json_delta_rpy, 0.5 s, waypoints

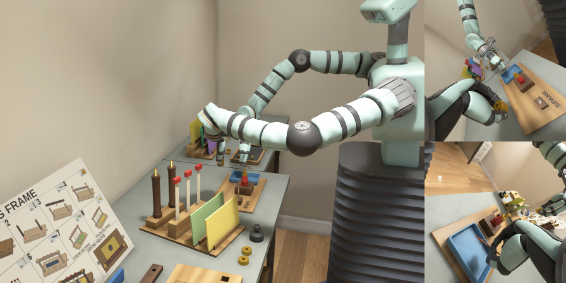R 526 34 70, 11 2 -99, -15 99 0, 0, tips 15 32 91, 16 43 92, 6 36 55. L 557 248 170, 0 0 -100, -17 99 0, 16, tips 13 -25 105, 17 -55 106, 3 -53 105. Base. Camera 202 1492 695, 28 -90 -33, -96 -30 0

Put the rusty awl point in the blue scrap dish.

{"right": {"position": {"x": -1.7, "y": 0.7, "z": -4.8}, "rotation": {"roll": -0.2, "pitch": 1.5, "yaw": 0.0}, "thumb": {"thumb_x": 0.7, "thumb_y": 3.9, "thumb_z": -2.3}, "index": {"index_x": 0.8, "index_y": -4.2, "index_z": -3.3}, "middle": {"middle_x": -0.1, "middle_y": 0.0, "middle_z": -0.1}}, "left": {"position": {"x": -0.7, "y": 1.0, "z": 0.1}, "rotation": {"roll": -0.1, "pitch": 0.0, "yaw": 0.0}, "grip": 0.01, "thumb": {"thumb_x": 2.1, "thumb_y": -14.3, "thumb_z": -4.4}, "index": {"index_x": -0.2, "index_y": 12.2, "index_z": -3.6}, "middle": {"middle_x": 0.1, "middle_y": 1.2, "middle_z": -0.5}}}
